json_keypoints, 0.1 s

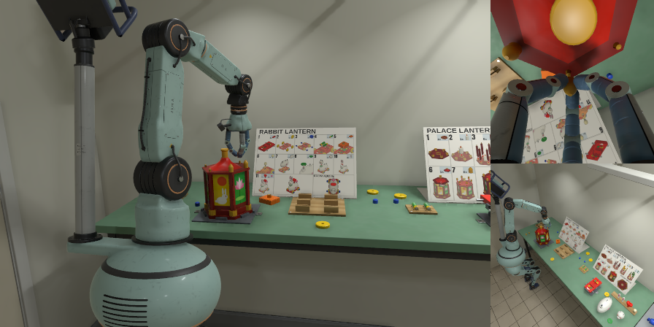R 370 -104 1012, 9 7 -99, 84 52 12, 9, tips 0 -14 145, 9 5 145, -11 7 145. Base. Camera -951 -478 1274, 94 25 -21, 25 -97 -4
{"arm": {"points": [359.1, -111.7, 1131.6, 358.2, -111.2, 1010.7, 382.6, -96.1, 1014.1], "thumb": [0.0, -14.1, 145.4], "index": [8.9, 5.0, 145.1], "middle": [-11.1, 6.7, 145.0]}, "base": [0.0, 0.0, 0.000]}

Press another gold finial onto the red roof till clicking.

{"arm": {"points": [357.7, -111.9, 1126.6, 353.4, -113.6, 1005.3, 384.7, -94.1, 1009.6], "thumb": [0.0, 9.5, 130.6], "index": [-17.3, -12.6, 123.1], "middle": [15.0, -11.0, 123.1]}, "base": [0.0, -0.2, 0.000]}
